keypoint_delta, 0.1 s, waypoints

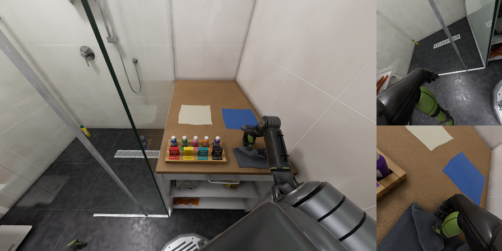R 344 581 466, 2 96 -28, -5 28 96, 15, tips 15 30 124, 21 60 125, 4 60 125, -12 58 121, -28 60 109. L -404 697 4, 7 99 -15, 45 -17 -88, 96, tips 15 12 123, 21 -106 124, 4 -106 125, -13 -107 122, -28 -104 102. Base. Head -27 42. Camera 1421, 0 67 74, 100 0 0

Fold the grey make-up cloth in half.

R499502505500499498500501506t500502500i500503501m500501501l500500500 L500500501500500500500501500 B500500500 E499500
